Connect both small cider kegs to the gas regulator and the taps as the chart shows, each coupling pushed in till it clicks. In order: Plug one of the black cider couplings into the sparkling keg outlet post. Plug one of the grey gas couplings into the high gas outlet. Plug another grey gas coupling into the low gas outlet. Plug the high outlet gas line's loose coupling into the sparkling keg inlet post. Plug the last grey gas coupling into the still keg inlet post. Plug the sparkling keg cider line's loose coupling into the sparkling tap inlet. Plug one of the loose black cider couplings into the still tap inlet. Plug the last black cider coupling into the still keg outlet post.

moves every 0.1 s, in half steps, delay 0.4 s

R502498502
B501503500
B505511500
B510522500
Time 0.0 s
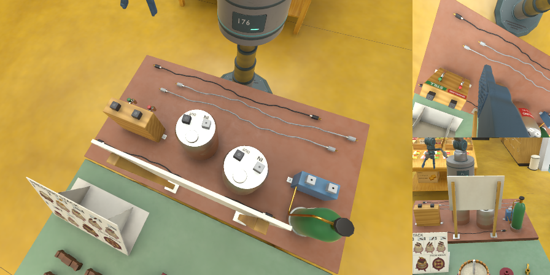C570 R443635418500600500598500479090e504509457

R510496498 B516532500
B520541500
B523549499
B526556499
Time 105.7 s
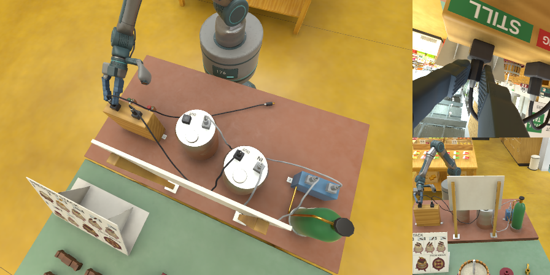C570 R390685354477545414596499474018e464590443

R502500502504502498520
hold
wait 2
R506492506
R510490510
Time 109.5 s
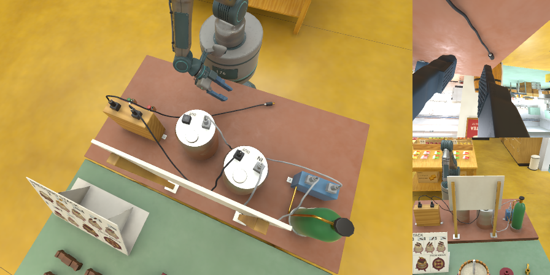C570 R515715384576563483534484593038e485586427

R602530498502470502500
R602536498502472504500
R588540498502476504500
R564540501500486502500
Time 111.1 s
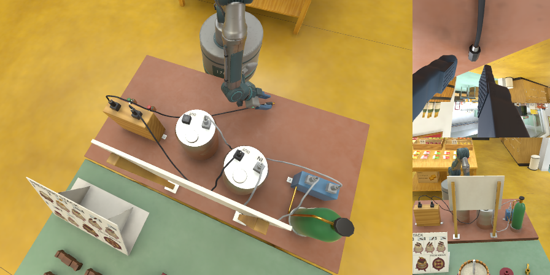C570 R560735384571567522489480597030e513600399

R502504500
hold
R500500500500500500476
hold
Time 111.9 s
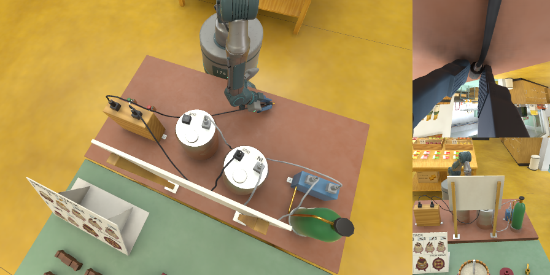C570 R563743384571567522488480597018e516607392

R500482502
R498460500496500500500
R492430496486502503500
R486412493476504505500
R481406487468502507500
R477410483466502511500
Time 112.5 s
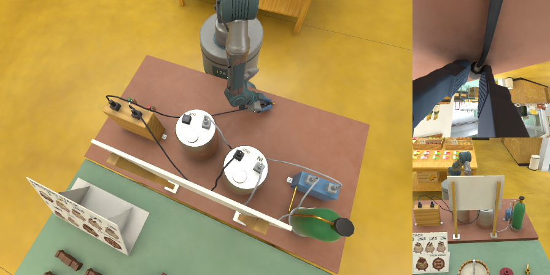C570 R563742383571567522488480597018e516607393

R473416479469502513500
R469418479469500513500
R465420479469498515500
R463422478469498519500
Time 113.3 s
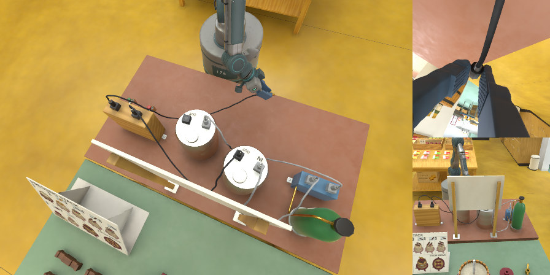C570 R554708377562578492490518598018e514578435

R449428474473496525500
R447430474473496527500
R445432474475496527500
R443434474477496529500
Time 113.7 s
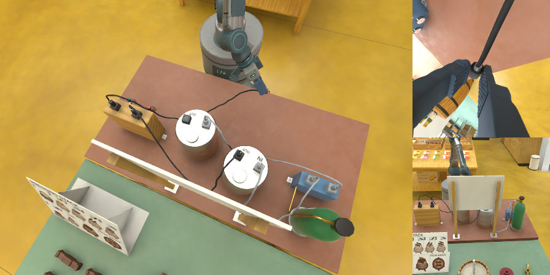C570 R545693371550583474485538591018e514573456

R439438477479496531500
R435440479479498531500
R431446481481498533500
R429450483483498535500
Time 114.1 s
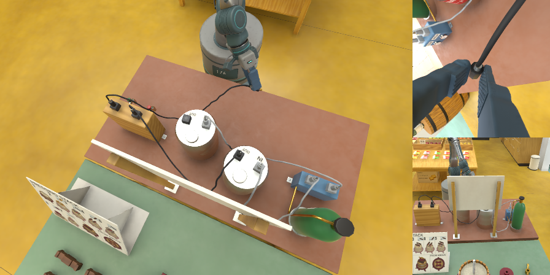C570 R534678365536584459473551582018e514573471

R425458483485498535500
R419464485489498534500
R417472485492498536500
R415482486494500538500
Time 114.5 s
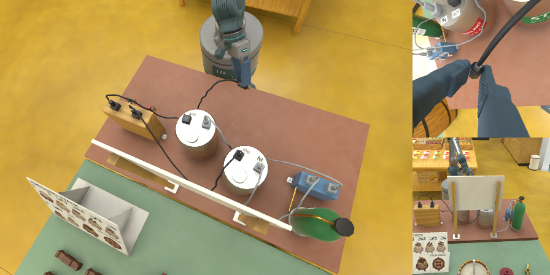C570 R521665360519583447459555573018e515573480

R413492482498500538500
R413502478500502538500
R415510472504502538500
R417516467506502538500
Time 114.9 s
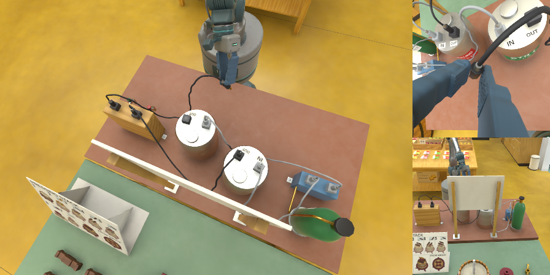C570 R504658356500580440444549567018e516574483

R418522461510502538500
R420528457512502536500
R422536453513504533500
R428544455513504529500
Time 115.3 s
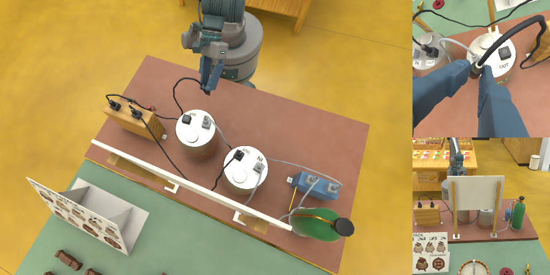C570 R486658350479577440433533566018e515573476

R446548464511502522500
R467546479507502514500
R486528493
R496510500502500504500
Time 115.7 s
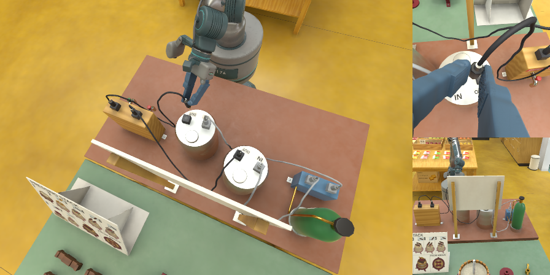C570 R469663340459574446428510569018e512573459

hold
R502500502500500500500
hold
hold
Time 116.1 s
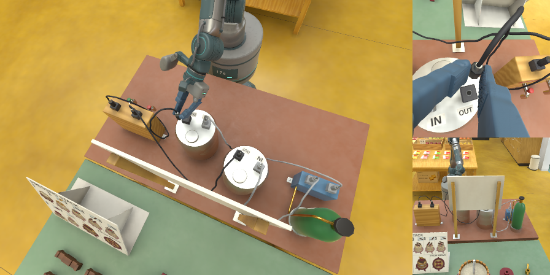C570 R461672334450571450428499570018e509575446

hold
hold
R498498502
hold
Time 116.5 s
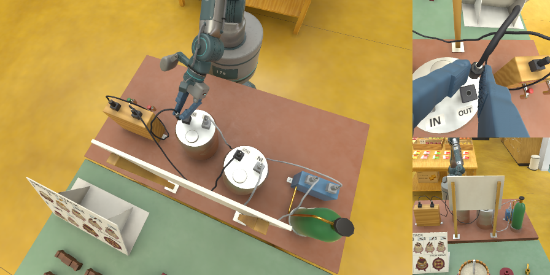C570 R461672334450571451428498570018e509575445

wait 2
R513504517
R525512531
R525518531500500502500
R517522519
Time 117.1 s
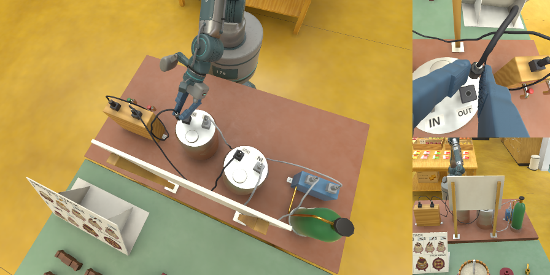C570 R461672334450571451428498570018e509576445

R506522510
R502518504
R500514502
R500514502
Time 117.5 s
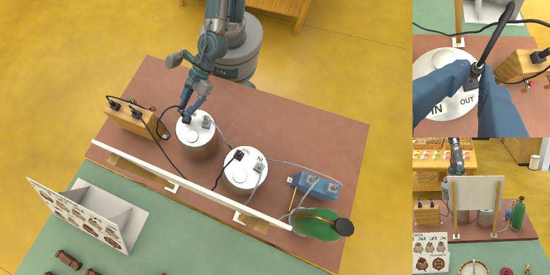C570 R465675339449571450428498570018e510575448

R500514504
R500514504
R500514502
R500516502
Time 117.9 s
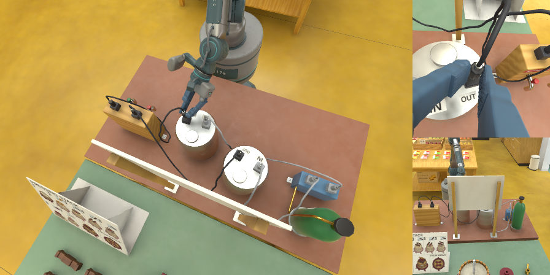C570 R465680339450571451428497570018e510575446

R500516502
R500520502
R500524502
R500526502
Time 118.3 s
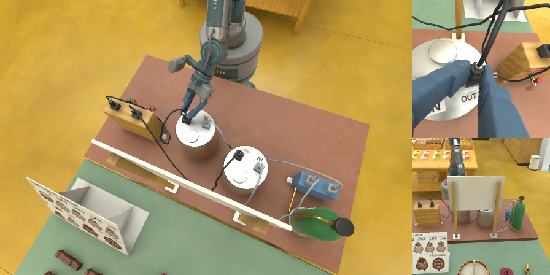C570 R465682339449570450428498570018e510576444

R500524504504500498500
R500528504
hold
R500530504
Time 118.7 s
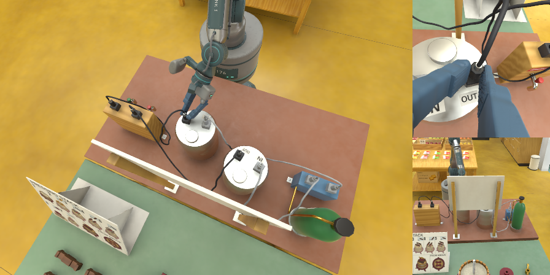C570 R465684339449570450428498570018e510576442

hold
hold
R500514504
R500502504506500498520
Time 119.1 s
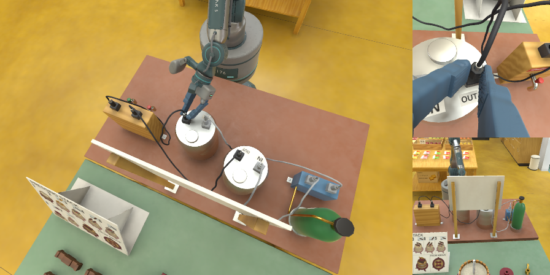C570 R465684339449569449428498570018e510576442

R500500504
R500498504
hold
hold
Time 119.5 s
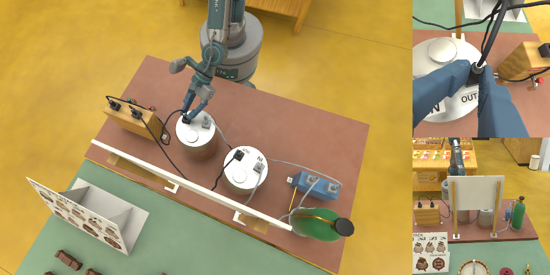C570 R465684339449570450428498570018e510576442

R500492508
R505484516
R515468527
R530452537
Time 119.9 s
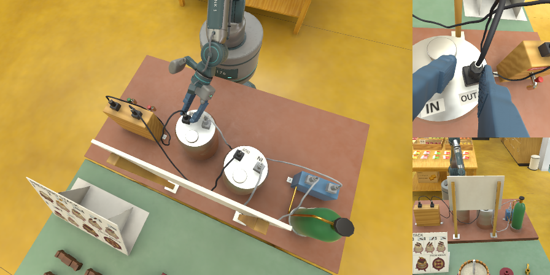C570 R465684340449571451428497570038e510576443

R544436544
R550428550
R554424552
R556422554
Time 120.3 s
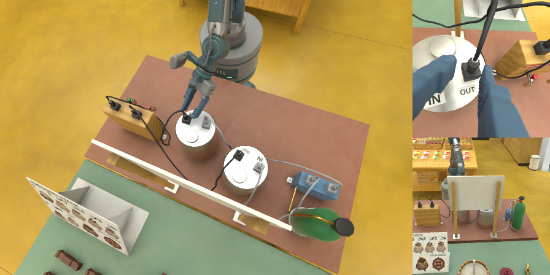C570 R467679343449571451428497570038e511575448

R558420554
R558420554
R556422552
R550428550
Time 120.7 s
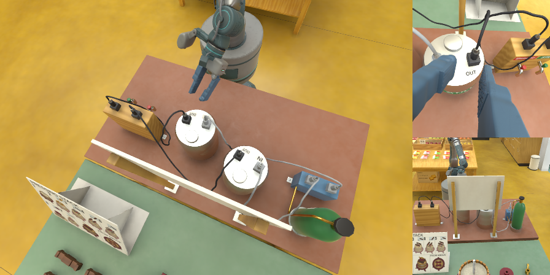C570 R478664354449571451428497570038e514573466

R542440540
R533454531
R519474517
hold
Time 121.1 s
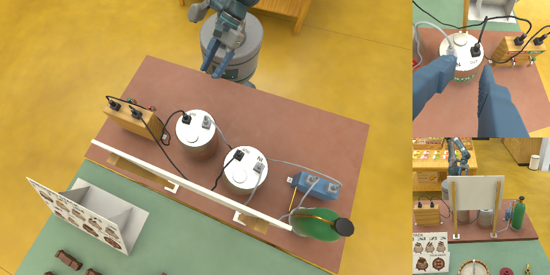C570 R490648365449571451428497570038e513574485

hold
hold
R500496502
hold
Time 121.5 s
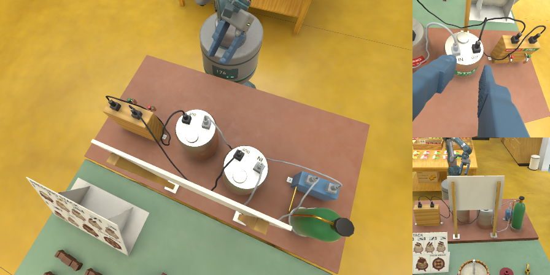C570 R495640371449571451428497570038e509576493

hold
hold
hold
hold
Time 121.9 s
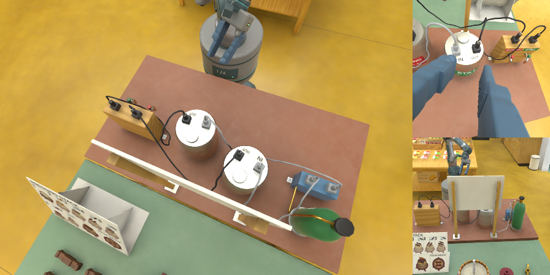C570 R495640371449571451428497570038e509576493

hold
hold
hold
hold
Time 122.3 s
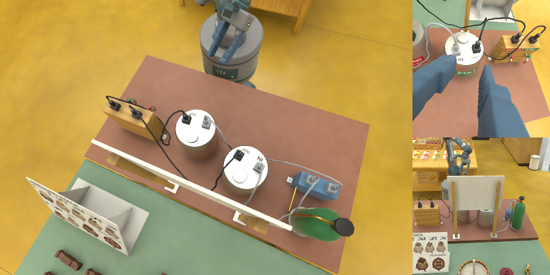C570 R495640371449571451428497570038e509576493

hold
hold
hold
hold
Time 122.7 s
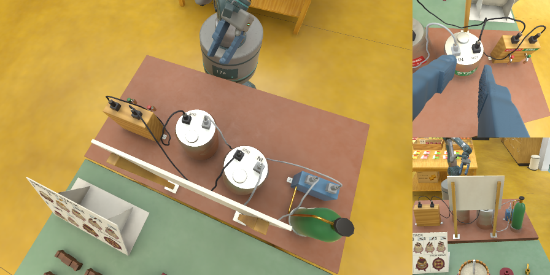C570 R495640371449571451428497570038e509576493

done
